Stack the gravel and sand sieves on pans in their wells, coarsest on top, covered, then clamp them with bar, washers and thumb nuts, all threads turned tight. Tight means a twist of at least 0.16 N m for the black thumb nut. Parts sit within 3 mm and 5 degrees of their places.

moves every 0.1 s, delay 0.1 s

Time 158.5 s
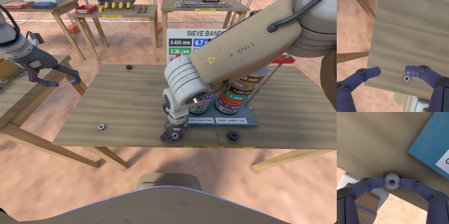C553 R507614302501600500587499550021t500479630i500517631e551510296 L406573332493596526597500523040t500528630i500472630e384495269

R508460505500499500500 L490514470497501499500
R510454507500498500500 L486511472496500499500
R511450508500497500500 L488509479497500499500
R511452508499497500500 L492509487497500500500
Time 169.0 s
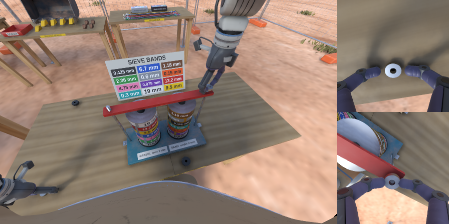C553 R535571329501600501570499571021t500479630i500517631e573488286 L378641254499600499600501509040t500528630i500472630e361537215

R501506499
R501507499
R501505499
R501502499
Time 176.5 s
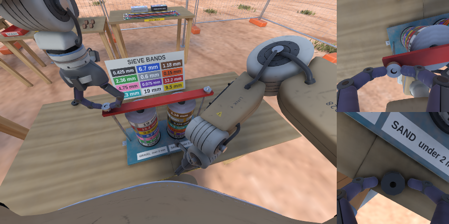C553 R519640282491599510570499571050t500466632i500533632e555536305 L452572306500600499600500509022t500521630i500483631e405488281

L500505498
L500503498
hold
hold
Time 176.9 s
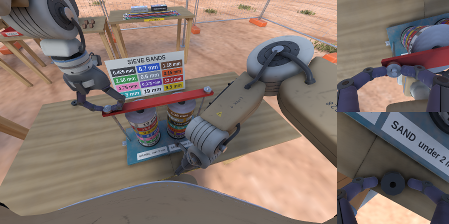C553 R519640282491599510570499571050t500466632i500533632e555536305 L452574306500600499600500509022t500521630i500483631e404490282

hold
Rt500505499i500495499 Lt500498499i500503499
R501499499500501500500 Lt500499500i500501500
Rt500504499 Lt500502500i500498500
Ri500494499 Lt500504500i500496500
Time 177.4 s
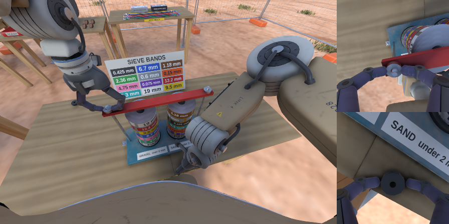C553 R519640282491599510571499571042t500470631i500529631e555536305 L452574306500600499600500509023t500522631i500483631e404490282

Rt500508500 Lt500510500i500488499
Rt500506500i500495500 Lt500514503i500485501
Ri500495500 Lt500510502i500489501
Rt500500498i500495498 Lt500507502
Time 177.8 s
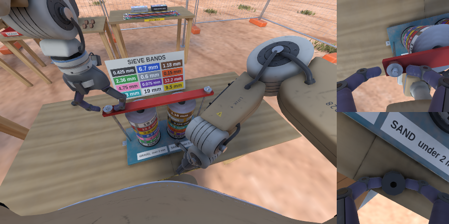C553 R519640282491599510571499571034t500475631i500526631e556536305 L452574306500600499600500509045t500532631i500471631e404490282

Rt500503497i500490496 Lt500505502
Rt500506496i500487494
Lt500502501
R500497499t500508497i500488495 L501498500t500502501
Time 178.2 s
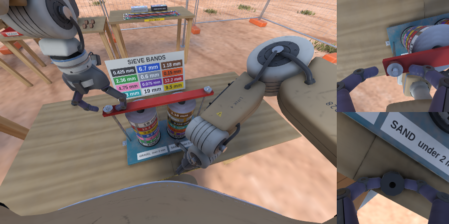C553 R519640283491599510571499571032t500475630i500523630e556536305 L452574306500600499600500509051t500535632i500468632e404490282

R500491499 L499492502501500501500
R501484499500499500500 L495486506503500501500t500501502
R503474501t500508497 L486489514504500501500t500498499
R504465504 L476498523505500500500t500497498
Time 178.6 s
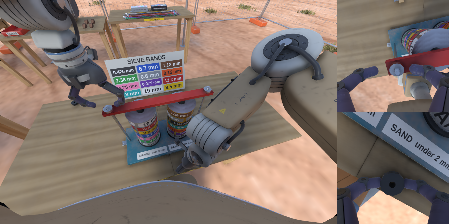C553 R519636283491599510570499571032t500475630i500523630e556533305 L450570308500600502600500509053t500537633i500468632e404489280

R505455508 L468510530506500501500t500497498e485510502
R507449512500499500500 L464519533507500501500e483515504
R509446516 L462523533507500501500
R510447519 L461524530507500501500
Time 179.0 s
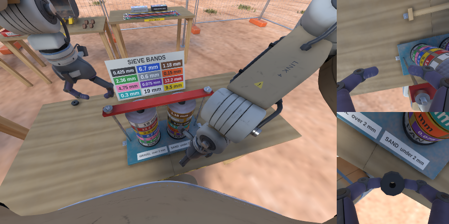C553 R522616287491599510569499572032t500475630i500523630e564517303 L436576322499600510600500509050t500534631i500468632e398492280

R511448521e534465482 L460524528508501501500
R511449523 L459524526508501501500
R511449525500501499500 L458525526508501501500e475529501
R512452526 L458525525508500501500e476532500
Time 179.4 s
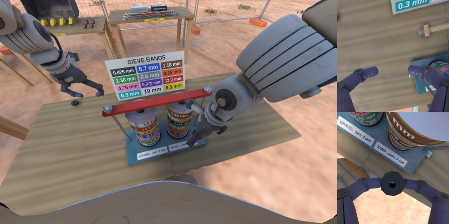C553 R526595297491599510569499572032t500475630i500523630e579501295 L418587334498598519600500508050t500534631i500468632e388501280

R512453528500501500500 L458525525509500501500e476536499
R513454530 L458525525509501501500e477537497
R512456533500501500500 L457526525509501501500e480536496
R512461536 L458526525510500501500e483535495
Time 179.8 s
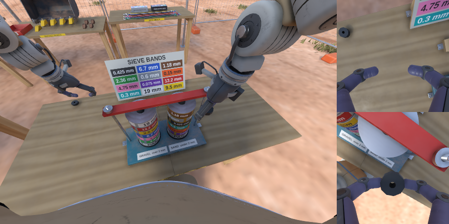C553 R531575309491599510570499571032t500475630i500523630e588492287 L400598345498596529600500507050t500534631i500468632e378514279

R510470537 L457527524510499501500e485534494
R508482534 L457527523511500501500e489528495
R506493527 L457527523511500501500
R504500519 L457526522512499501500
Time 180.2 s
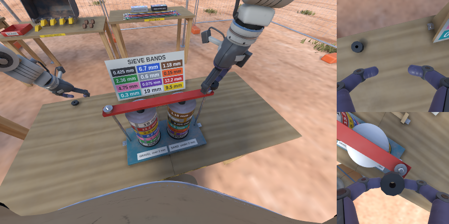C553 R534565325491599510570499571032t500475630i500523630e586489284 L382611356497591542600500507050t500534631i500468632e372527276

R503501510 L457526521512499501500
L456526520513499502500
L461522517512499502500
L468517513511499501500
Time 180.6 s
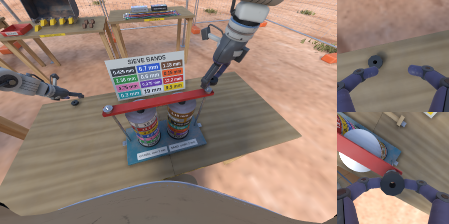C553 R535565329491599510570499571032t500475630i500523630e584489285 L363622365495583555600501509050t500534631i500468632e370536276

R501499498 L477513510509500501500
L485508507506500501500
L493503504
L499499501502499500500
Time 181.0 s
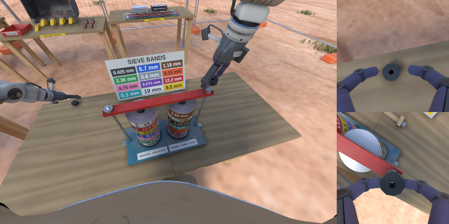C553 R535565329491599511570499571032t500475630i500523630e584489285 L353628369494578563600501509050t500534631i500468632e371544277

hold
hold
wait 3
R502499499
hold
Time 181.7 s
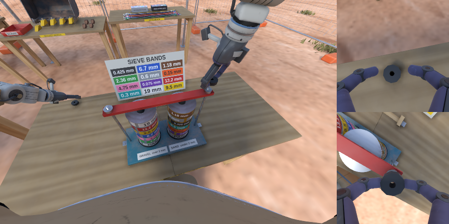C553 R535565329491599511570499571032t500475630i500523630e584489285 L353628370493577563599500510050t500534631i500468632e371545277

hold
hold
R500502498 L499509498
R500506497 L498520498
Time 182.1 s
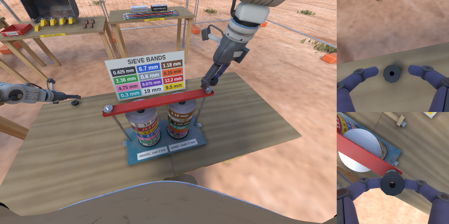C553 R535565329491599511571499571032t500475630i500523630e584489285 L353628370493577564599500510050t500534631i500468632e371545277

R500508498 L499522498
R501507499 L501515498
R501506499 L501510498
R501504498 L501506498
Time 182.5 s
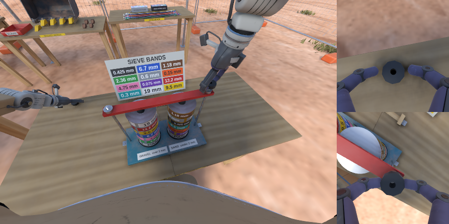C553 R535569328491599511571499571032t500475630i500523630e585491286 L352638369493577563599500510050t500534631i500468632e374551279

L502503498
R501500498
hold
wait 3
Rt500504499i500493498 L501497498500501500500t500496499i500505499
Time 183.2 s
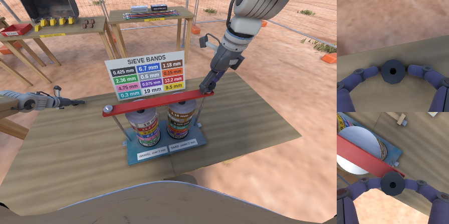C553 R535570329491599511571499571032t500475629i500523630e585492287 L352639370493577563599500510049t500533631i500468632e375553280

Rt500500501i500499500
Rt500498500i500502500
Rt500495500i500503500 Lt500498500i500505500
Rt500491502i500508502 Lt500492500i500505500
